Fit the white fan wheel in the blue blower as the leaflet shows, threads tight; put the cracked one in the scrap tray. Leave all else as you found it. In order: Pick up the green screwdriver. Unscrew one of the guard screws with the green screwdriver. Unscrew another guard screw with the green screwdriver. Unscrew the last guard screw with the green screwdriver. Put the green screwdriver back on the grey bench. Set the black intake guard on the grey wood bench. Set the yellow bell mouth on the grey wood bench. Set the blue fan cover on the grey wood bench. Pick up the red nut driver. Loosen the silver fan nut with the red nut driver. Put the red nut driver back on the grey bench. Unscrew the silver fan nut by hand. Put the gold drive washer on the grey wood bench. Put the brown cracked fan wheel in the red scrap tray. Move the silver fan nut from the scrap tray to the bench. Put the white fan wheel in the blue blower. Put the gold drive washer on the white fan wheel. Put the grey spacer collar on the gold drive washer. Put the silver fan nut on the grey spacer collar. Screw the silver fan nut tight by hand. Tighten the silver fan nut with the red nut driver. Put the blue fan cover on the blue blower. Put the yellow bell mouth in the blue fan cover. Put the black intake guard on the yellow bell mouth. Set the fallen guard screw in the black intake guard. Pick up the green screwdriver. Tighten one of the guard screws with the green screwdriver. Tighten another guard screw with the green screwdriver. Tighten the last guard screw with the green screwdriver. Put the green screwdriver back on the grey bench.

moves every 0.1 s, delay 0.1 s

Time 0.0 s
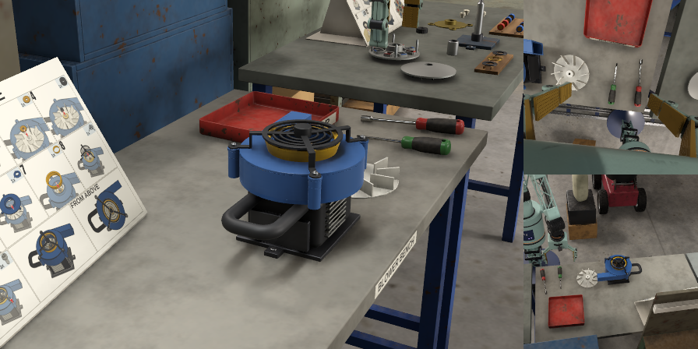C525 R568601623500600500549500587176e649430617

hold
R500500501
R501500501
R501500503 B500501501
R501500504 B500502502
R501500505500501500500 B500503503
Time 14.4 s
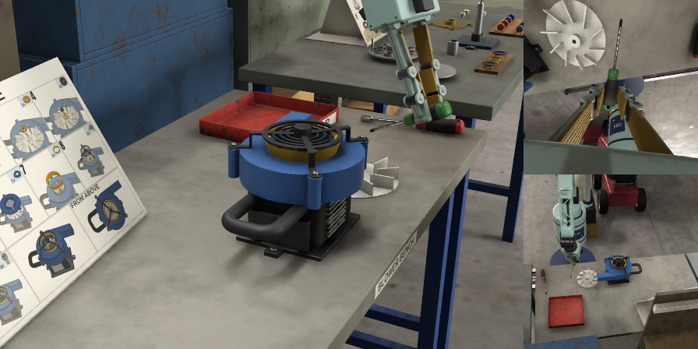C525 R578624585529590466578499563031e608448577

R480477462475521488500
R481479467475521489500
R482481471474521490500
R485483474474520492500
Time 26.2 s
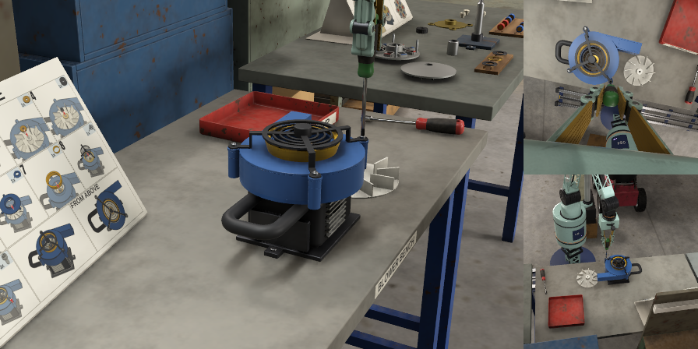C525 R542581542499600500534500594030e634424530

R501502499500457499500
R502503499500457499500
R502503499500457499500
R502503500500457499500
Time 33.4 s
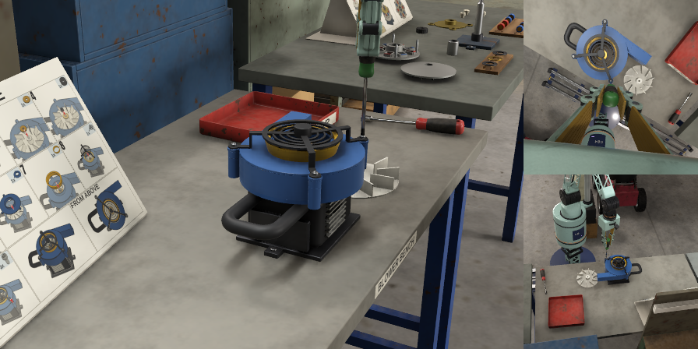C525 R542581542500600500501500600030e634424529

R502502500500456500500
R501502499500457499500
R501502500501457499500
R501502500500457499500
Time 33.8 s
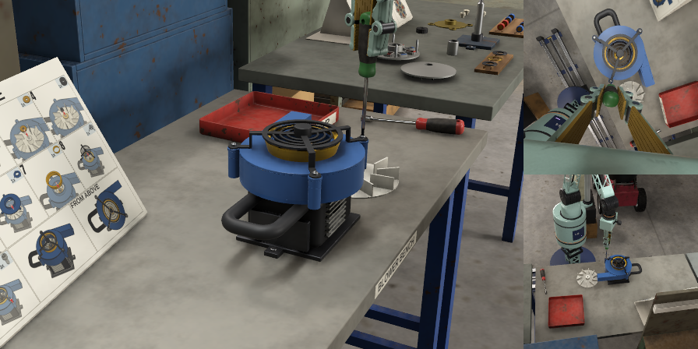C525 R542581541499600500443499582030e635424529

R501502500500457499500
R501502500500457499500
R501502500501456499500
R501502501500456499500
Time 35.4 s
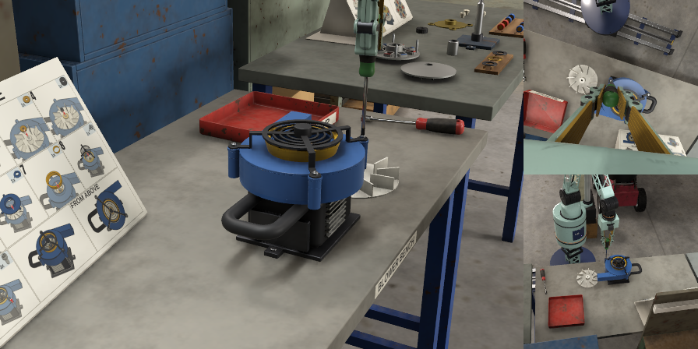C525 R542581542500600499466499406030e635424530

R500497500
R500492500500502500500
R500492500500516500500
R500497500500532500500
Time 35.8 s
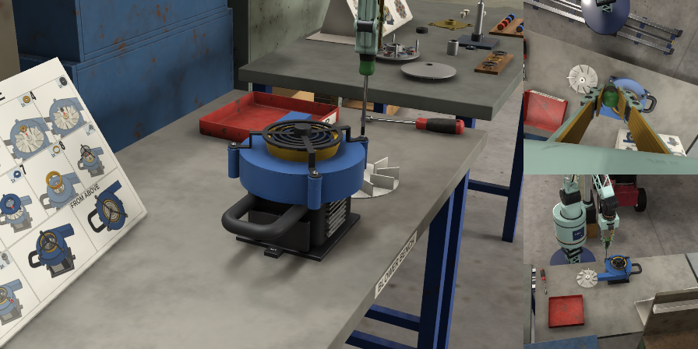C525 R542580542500600500465500406030e636424530

R500501500500541500500
R501500500500542500500
R500499500500542500500
R500500499500542500500
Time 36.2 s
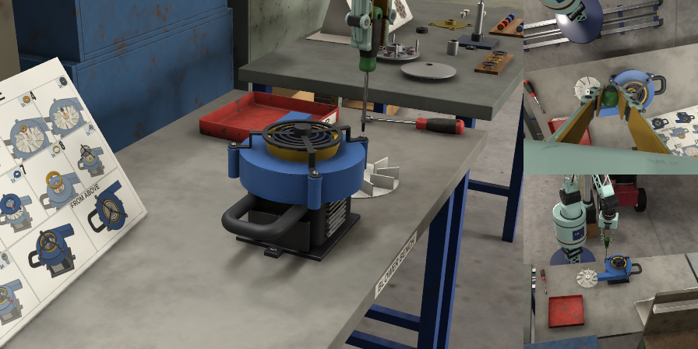C525 R543579542500600500423500436030e636423530

R500500499500542499500
R500500499500542500500
R500500500500542500500
R500499500500542500500
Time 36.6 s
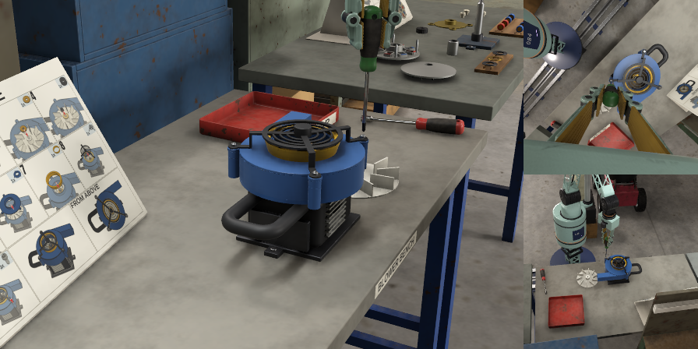C525 R543579542500600500400500492030e636423529

R500500500500542500500
R500500499500542500500
R500500499500542500500
R500499500500542500500
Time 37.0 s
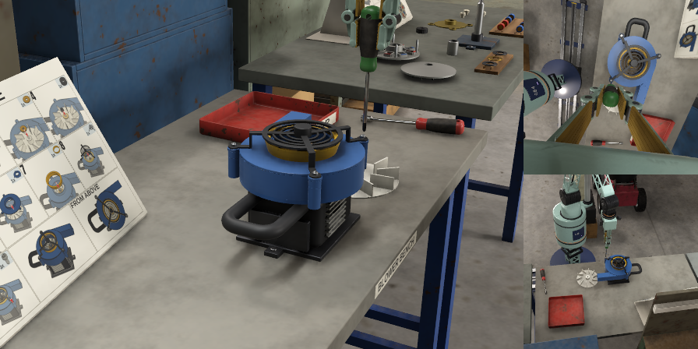C525 R543579542500600500414500552030e636423529

R500500500500542500500
R500500500500542500500
R499500499500542500500
R499499500500542500500
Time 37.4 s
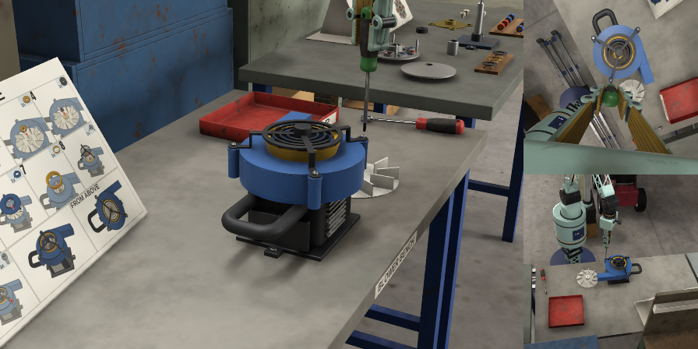C525 R543579542500600500460500592030e636423529

R499500500499541500500
R500500500499542500500
R500500500500542500500
R500500500500542500500
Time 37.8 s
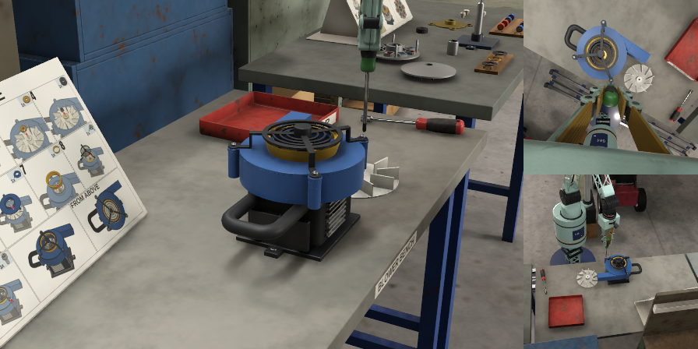C525 R542579542500600500520500598030e636423529

R499500500500542500500
R500500500500542500500
R500499500500542500500
R500499500500542500500
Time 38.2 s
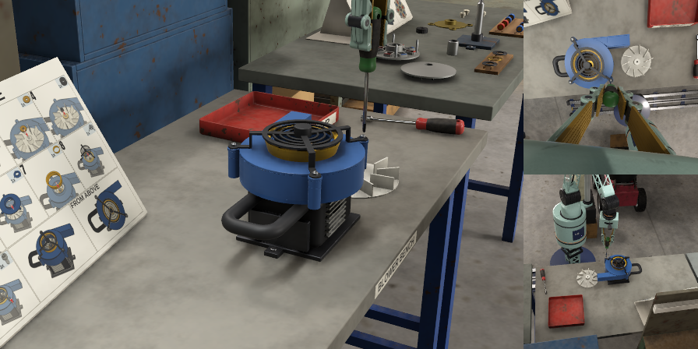C525 R542579542500600500573500569030e636423529

R500500501500542500500
R500500501500542500500
R500500500500542500500
R500503500500542500500
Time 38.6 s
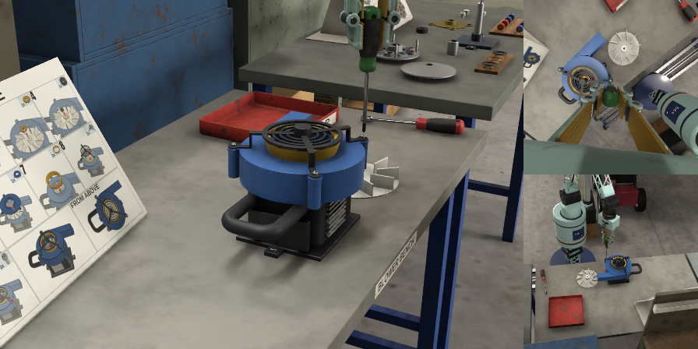C525 R542579542500600500599500514030e636423529

R500507500500542500500
R500509501500534500500
R500505500500505500500
R501502500500475500500
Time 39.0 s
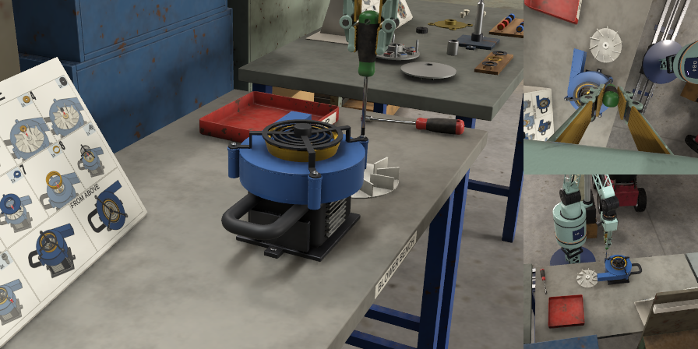C525 R542581542500600500591500458030e634424530

R500502499500459500500
R500502499500457500500
R500502499500457500500
R500502499500457500500
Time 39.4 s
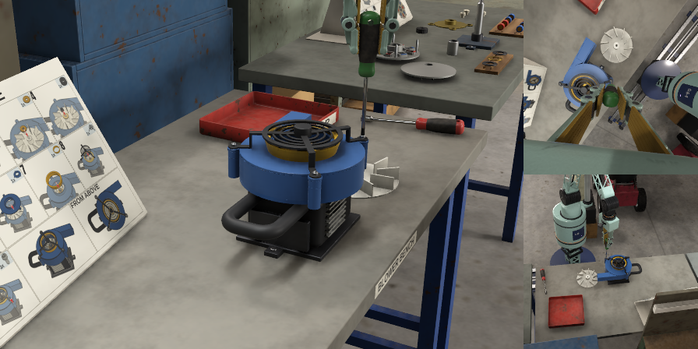C525 R542581542499600500600501502030e635424530

R500502500500456500500
R501502500500456499500
R501502500500456499500
R501502499500457500500
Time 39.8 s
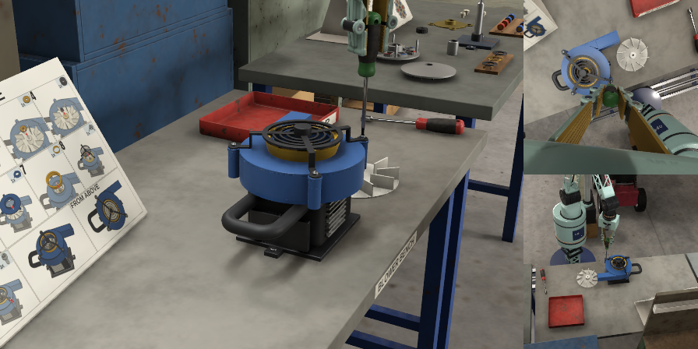C525 R542581542500600500580500560030e635424530

R501502499500457500500
R501502499500457499500
R500502500500457499500
R501502500500456499500
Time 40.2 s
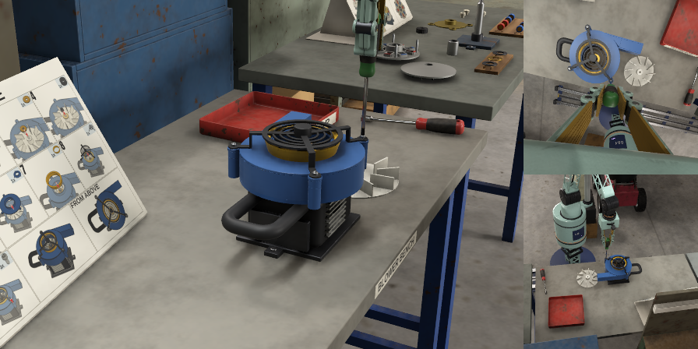C525 R542581542499600500531500595030e635424529

R501502500500456499500
R501502500500457499500
R501502500500457499500
R501502500500457499500
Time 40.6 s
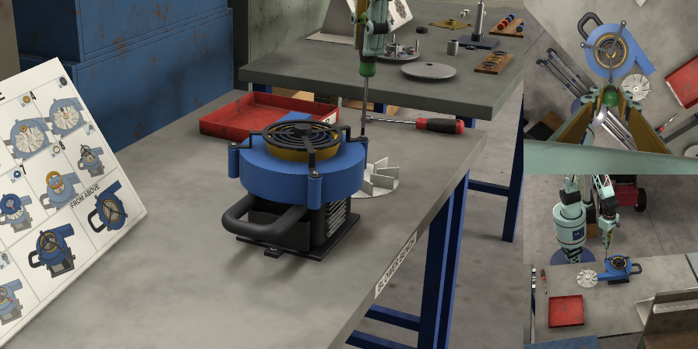C525 R542581542499600500471500596030e635424529

R501502500500456499500
R501502500500456499500
R501502500500457499500
R501502500500457499500
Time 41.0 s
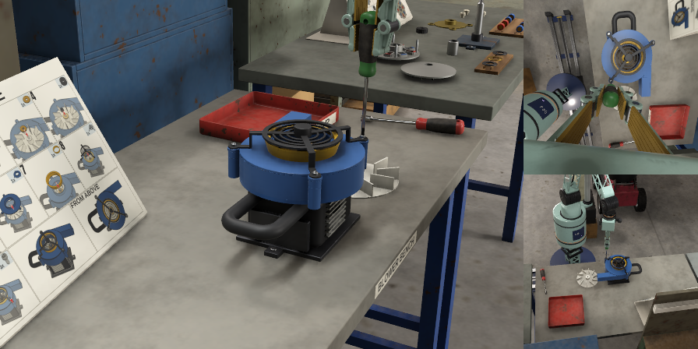C525 R542581542499600500421499561030e635424530

R501502500500457499500
R500502500500456499500
R500502500500457499500
R500502500500457499500
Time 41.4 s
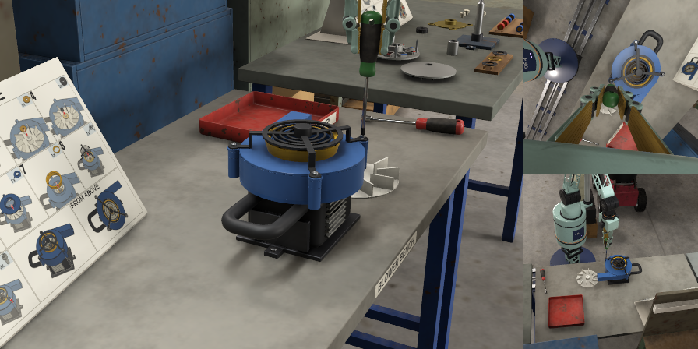C525 R543581542499600500400499504030e635424530

R501502500500457500500
R501502501500456500500
R501502501500456500500
R500501500500457499500
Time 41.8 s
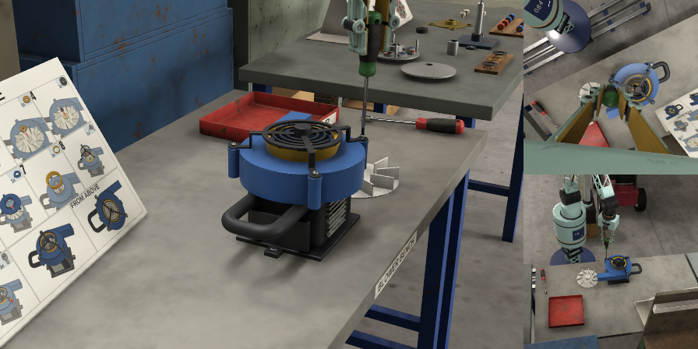C525 R543581542499600500416499446030e635424530

R500501500500457499500
R500501500500462499500
R500501500500478500500
R500502500500492500500
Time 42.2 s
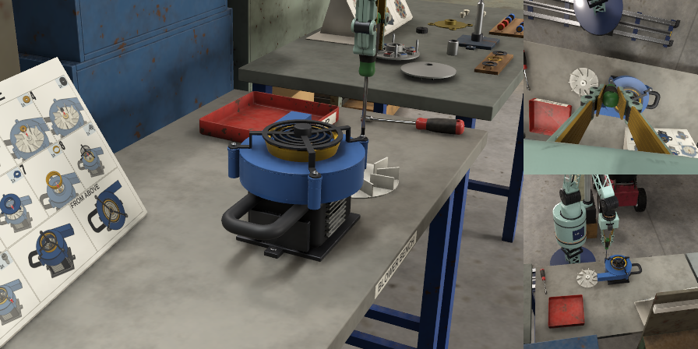C525 R542581542500600500460500408030e635424530

hold
hold
R500496500
R501492500500502500500
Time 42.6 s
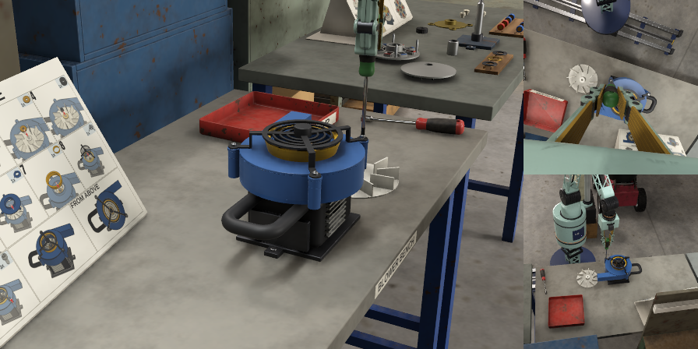C525 R542581542500600500467500406030e635424530

R501492500500516500500
R500497500500532500500
R500500500500541500500
R500500500500542500500
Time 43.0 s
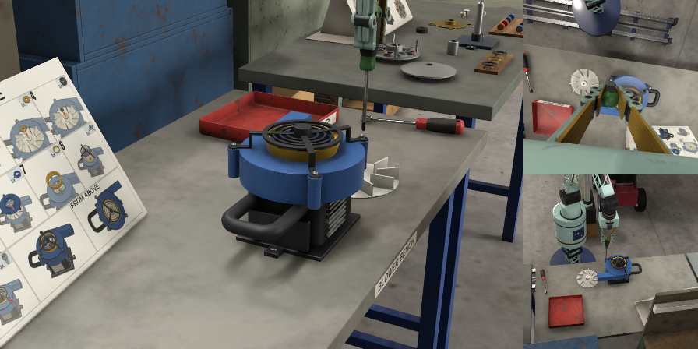C525 R543579542500600500446500416030e637423530

R500500499500542500500
R500500499500542500500
R501500500500542500500
R500499500500542500500
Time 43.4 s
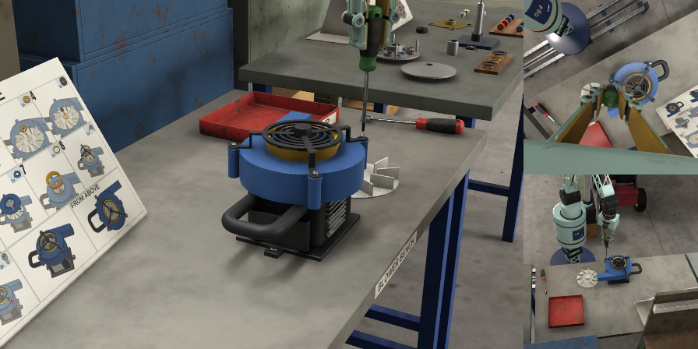C525 R543579542500600500407500463030e636423529

R500499500499542500500
R500500499500542499500
R500500499500542500500
R499500499500542500500
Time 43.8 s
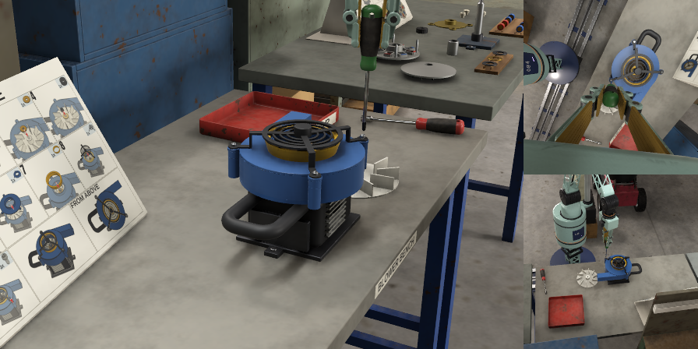C525 R543579542500600500403500523030e636423529

R500499500500542500500
R500500500500542500500
R500500500500542500500
R500500500500542500500
